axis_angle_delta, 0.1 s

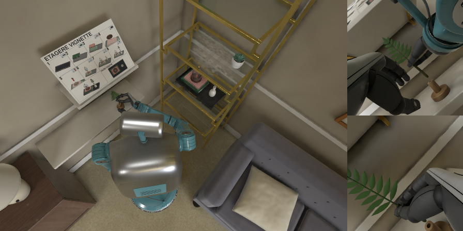R 547 171 927, 4 100 -2, 100 -4 -5, 4, tips 14 34 125, 21 51 126, 4 56 125. L 442 145 885, 65 37 -66, -57 -34 -75, 42, tips 15 -18 125, 21 -75 126, 4 -76 125. Base. Camera -242 -48 2169, 43 -12 -89, -16 -99 5

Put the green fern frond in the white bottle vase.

right position: 0.3 -1.2 0.0; rotation: 0.00 0.00 1.00 1.0; gripper: 0.0; thumb: 0.2 0.8 -0.2; index: 0.0 -0.2 -0.1; middle: 0.0 -0.1 0.0
left gripper: 4.2; thumb: 0.0 0.0 0.0; index: 0.0 0.0 0.0; middle: 0.0 0.0 0.0
base: 0.0 0.0 0.0
